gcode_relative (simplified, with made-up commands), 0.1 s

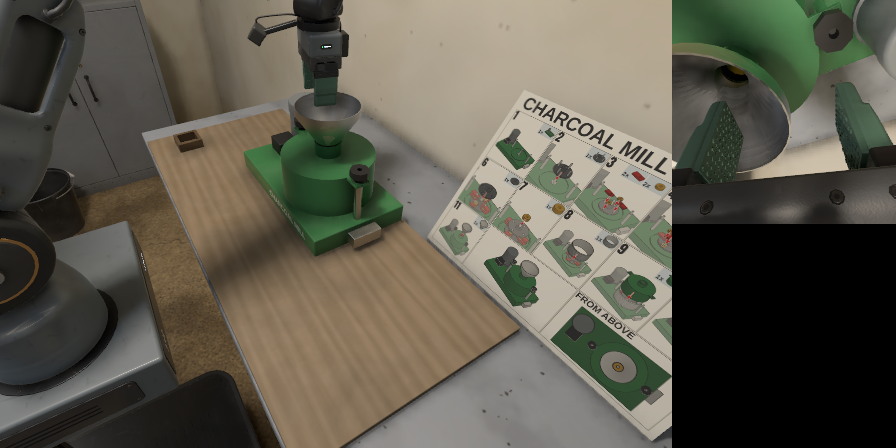R 555 177 236, -2 -1 -100, 24 97 -2, 70. Base. Camera 243 -420 521, 37 64 -67, 87 -50 1

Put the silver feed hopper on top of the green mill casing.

G91 G1 X-7.8 Y-3.0 Z7.5
